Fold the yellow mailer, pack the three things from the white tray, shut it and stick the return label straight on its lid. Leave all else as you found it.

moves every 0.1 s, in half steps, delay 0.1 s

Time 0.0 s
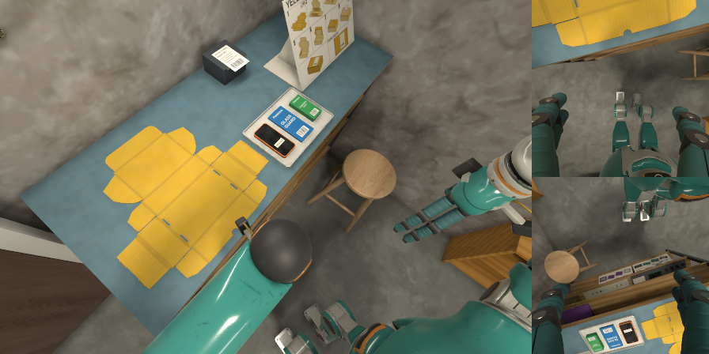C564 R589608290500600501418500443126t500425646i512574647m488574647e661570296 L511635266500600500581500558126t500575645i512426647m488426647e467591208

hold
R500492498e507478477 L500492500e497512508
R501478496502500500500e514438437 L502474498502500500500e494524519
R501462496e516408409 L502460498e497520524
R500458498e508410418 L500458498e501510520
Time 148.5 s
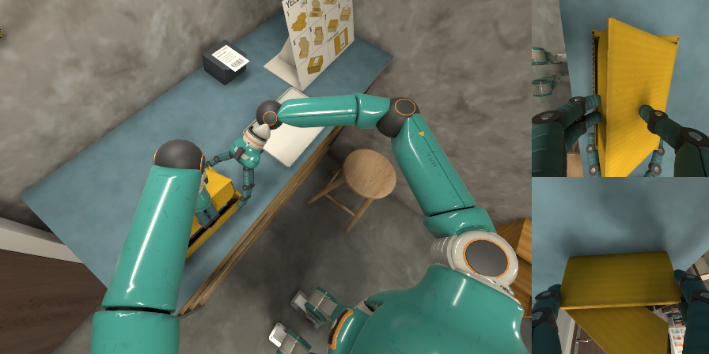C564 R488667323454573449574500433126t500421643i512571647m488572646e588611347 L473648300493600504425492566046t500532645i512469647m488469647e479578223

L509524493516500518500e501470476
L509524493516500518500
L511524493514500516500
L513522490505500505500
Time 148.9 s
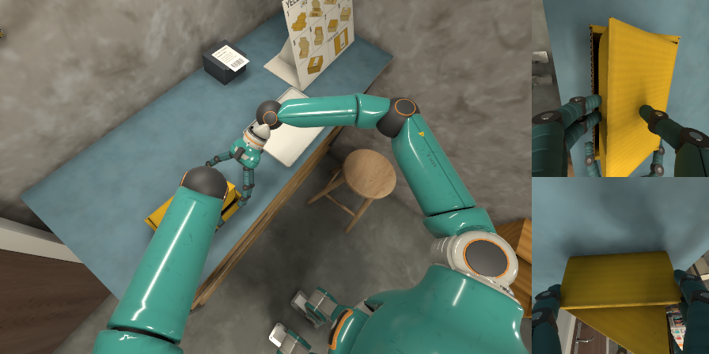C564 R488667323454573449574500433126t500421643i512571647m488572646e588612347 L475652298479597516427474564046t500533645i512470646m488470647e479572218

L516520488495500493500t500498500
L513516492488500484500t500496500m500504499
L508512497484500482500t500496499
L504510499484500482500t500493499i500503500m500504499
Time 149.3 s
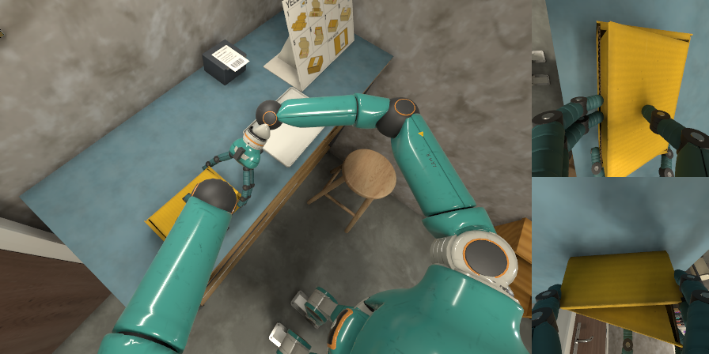C564 R488667323454573449574500433126t500421644i512572647m488572646e588612347 L478655296484598512426480564046t500535646i512472646m488473646e478575219

Rt500515505i500488503m500491503 L504510499484500480500t500494499i500502500m500502500
Rt500505502i500496501m500497501 L504512499482500480500
Rt500499500i500501500m500501500 L502514498482502482500t500495499i500501500
Rt500498499i500502500m500502500 L502514498484502482500m500501500e503530525
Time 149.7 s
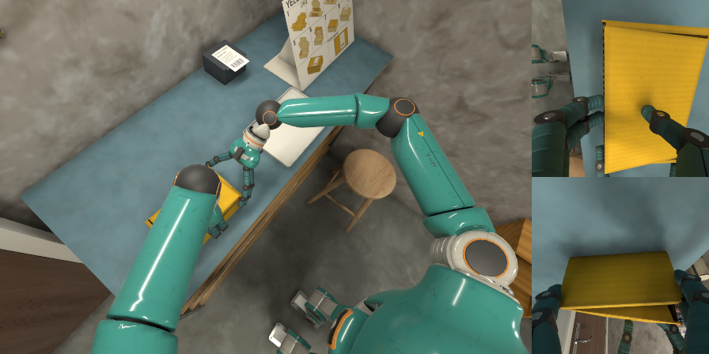C564 R488668323455573449575500433126t500421643i512572646m488574646e588612347 L478657296497600501424497565043t500533645i512473646m488474646e477581223

Rt500498499i500503499m500502500 L502510498486500482500t500499500i500496500m500496500e505526525
Rt500497498i500504498m500502499 L500508500488500486500
R500502500t500490493i500512493m500511493 L502510500491500489500t500500501m500496500
R502500502t500488491i500513492m500513490
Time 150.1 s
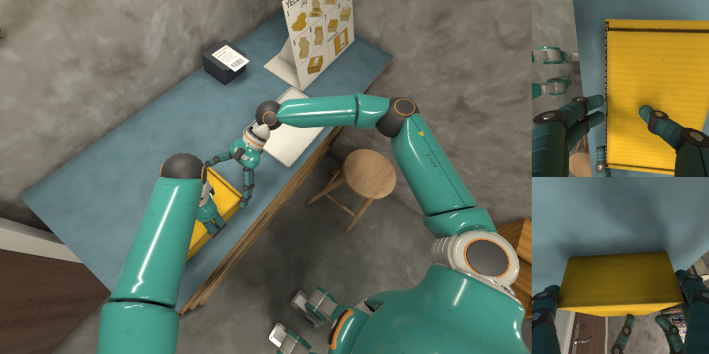C564 R488668323455573449575500434126t500417641i512576645m488578644e588611347 L478658296507600493425510565044t500532645i512470646m488471646e478585227

R505492507t500501500i500503498m500504497 L502504498
R516474518t500505503i500501500 L502488498496502498500t500500501
R524460529t500513509i500496503m500497503 L498468498t500496500i500503500m500504500
R532454534t500515508i500489506m500490507 L484454498504500497500t500495500i500504500m500505500
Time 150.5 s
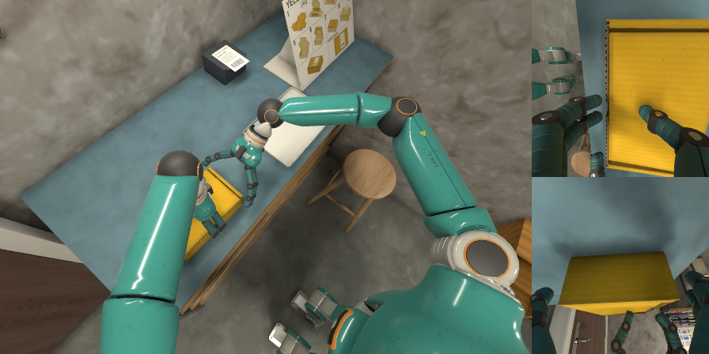C564 R491664326454573449575500433126t500414639i512584641m488585640e592609348 L478656296509599491425512566045t500532646i512470646m488470646e479585227

R536456533498502500500i500486505m500489506 L465456493513498496500t500495500
R538458531496514498500t500511503i500487504m500487506 L445466489519498492500t500495500i500504500m500505500e472488452
R542460532497528496500i500490501m500487502 L433474489525498491500i500504500e464496447
R544462532495536495500t500503500i500487500m500489501 L429476489527498491500t500497499i500501500m500502500e463504443
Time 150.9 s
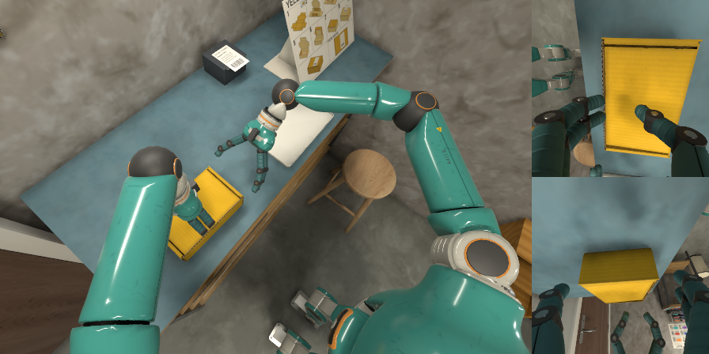C564 R499655333451573452569498428125t500429646i512570646m488573646e603604349 L469647294513599503425508566034t500525646i512474646m488475646e473583218

R543464530495538495500i500488500m500488500 L433478489525498491500t500493498i500504499m500505499e468510452
R537474525495538493500t500503499i500488500m500488500 L458488495517498494500t500499500i500500501m500501500
R534484520495538493500t500509499i500488500m500488500 L484496498t500497500i500502500m500503500
R532488516495536495500t500510500i500488500m500488500 Lt500503501i500500501m500498501
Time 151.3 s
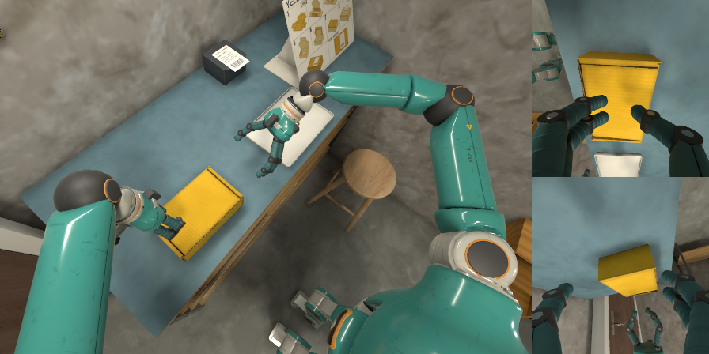C564 R507648339442573465545493411107t500433646i512556647m488558647e616599348 L457644293518597518424502565027t500521645i512476646m488479646e468584211

R532490516495536495500t500510500i500488500m500488500 Li500501500
R528490520495536495500t500509500i500488500m500488500 Lm500498500
R526490521495536495500t500509500i500488500m500488500
R521492525493536495500t500509500i500488500m500488500e528482489
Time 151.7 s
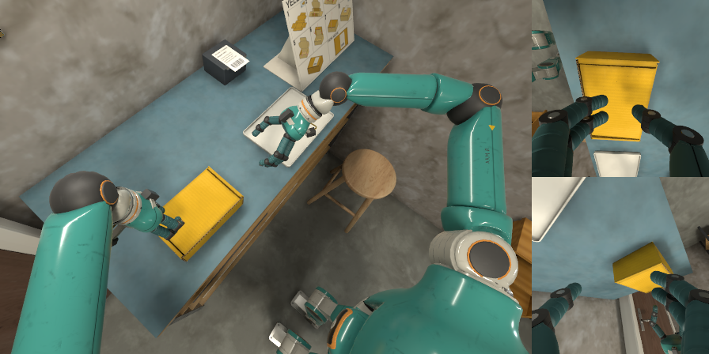C564 R514646344436574479519488403081t500445646i512541647m488544647e626595346 L457643293517597518424502565029t500523645i512477647m488477647e468584211

R514494530493536493500t500510500i500488500m500488500
R508496533495538493500t500510500i500488500m500488500
R504498535495538493500t500510500i500494500m500488500
R499498536495536495500t500510500i500495500m500495500
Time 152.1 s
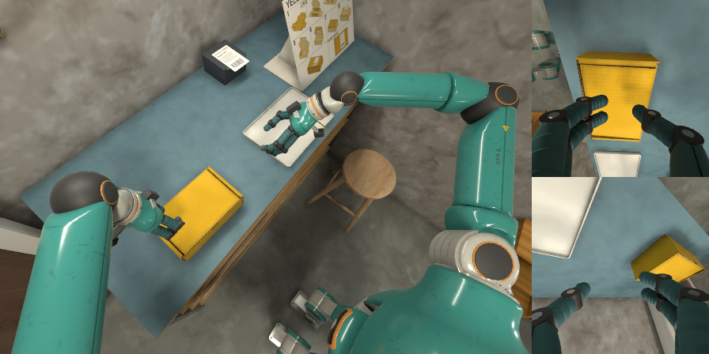C564 R517644350436576494490484402056t500456646i512528647m488530647e628593344 L458643293517597518424502565030t500524645i512477647m488477646e468584211

R497498536495536495500t500512500i500496500m500495500
R494498533495538495500t500512500m500497500
R491500535495538493500t500512500
R492502533495536493500t500503499i500496499m500495499
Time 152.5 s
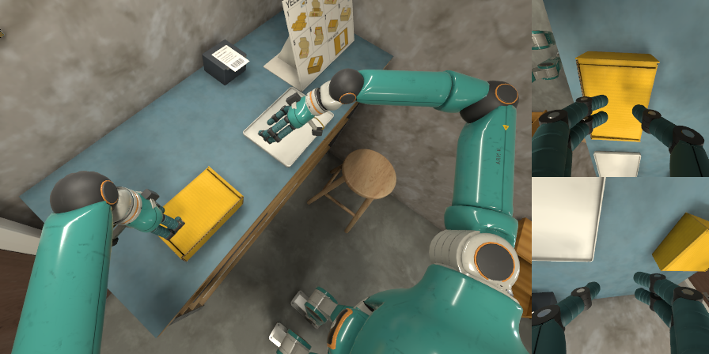C564 R516644359439579508463480409037t500469646i512523647m488524647e625592345 L458643293517597518424502565030t500524645i512477647m488477646e468584211

R491500535495538495500t500503500i500499500m500499500
R489500535494534501500t500504499i500497499m500497499
R491502535491532509500t500510498i500495499m500495499
R493504535486530514500t500501500i500501500m500501500
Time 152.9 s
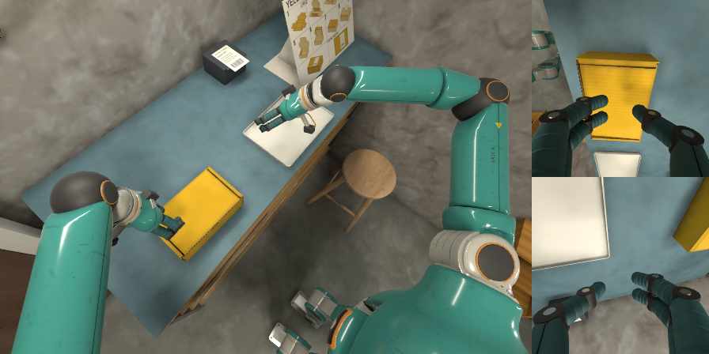C564 R514644367443580520440477423029t500475645i512521646m488521646e621592346 L457643293517597518424502565030t500524645i512477647m488477646e468584211

R493502537485528520500t500499501i500503501
R491500537485526524500t500497501e510502499
R493502535485526524500
R493500535485526524500
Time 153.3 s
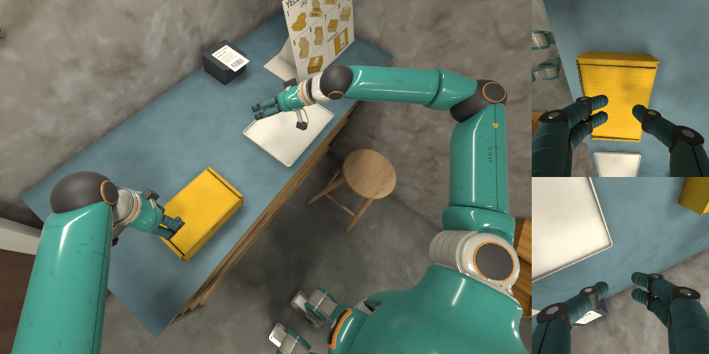C564 R512644375436573524431459441029t500476645i512522647m488522646e623593346 L458643293517597518424501565030t500524645i512477647m488477646e468583211

R493504535485526522500
R491500537487526523500
R491502535487526523500
R491502535485526524500
